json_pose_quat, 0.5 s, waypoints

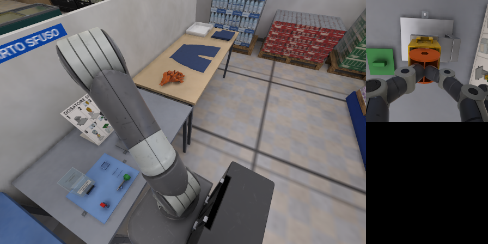R 565 -185 235, 1 8 -100, 100 9 2, 0, tips 0 -15 175, 30 97 176, 0 5 176, -30 94 176. Camera -21 92 908, 32 -53 -79, -85 -52 0
{"arm": {"position": [0.565, -0.185, 0.235], "rotation": [0.022, -0.673, -0.738, -0.035], "gripper": 0.000, "thumb": [0.000, -0.015, 0.175], "index": [0.030, 0.097, 0.176], "middle": [0.000, 0.005, 0.176], "ring": [-0.030, 0.094, 0.176]}}

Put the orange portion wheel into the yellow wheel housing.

{"arm": {"position": [0.564, -0.179, 0.201], "rotation": [-0.003, -0.673, -0.739, -0.014], "thumb": [0.000, -0.009, 0.172], "middle": [0.000, -0.005, 0.172]}}
